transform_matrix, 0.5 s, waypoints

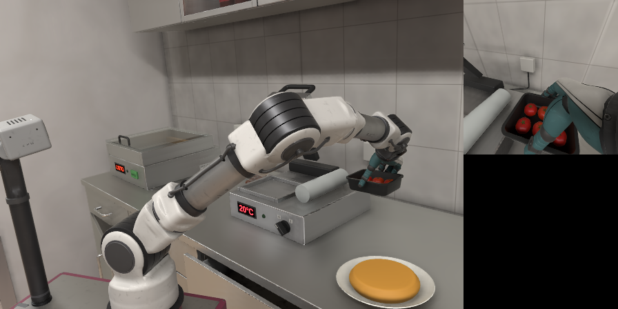R 786 -569 160, 26 44 -86, 89 -46 3, 96, tips 14 -11 123, 21 104 125, 4 100 125, -13 100 122. Camera -382 -629 551, 89 38 -25, 37 -92 -9
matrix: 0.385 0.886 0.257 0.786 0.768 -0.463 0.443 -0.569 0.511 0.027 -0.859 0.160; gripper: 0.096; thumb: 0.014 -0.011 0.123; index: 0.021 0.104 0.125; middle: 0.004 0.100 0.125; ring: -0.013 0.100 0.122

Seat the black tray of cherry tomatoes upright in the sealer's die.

matrix: 0.384 0.887 0.254 0.783 0.768 -0.460 0.446 -0.468 0.513 0.024 -0.858 0.211; gripper: 0.083; thumb: 0.013 -0.001 0.125; index: 0.020 0.099 0.126; middle: 0.004 0.096 0.125; ring: -0.012 0.097 0.122
